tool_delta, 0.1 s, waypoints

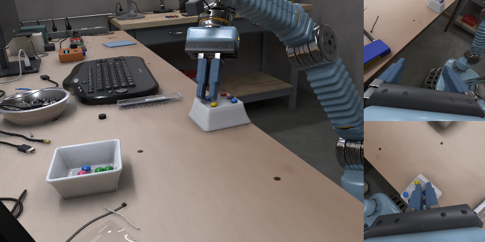R 36 207 612, -17 85 -50, -94 0 33, 13. L 331 221 261, -50 59 63, 74 -9 67, 94. Camera 1165, -2 39 92, 100 6 0

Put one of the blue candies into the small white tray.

R505500492500501500497 L500500501
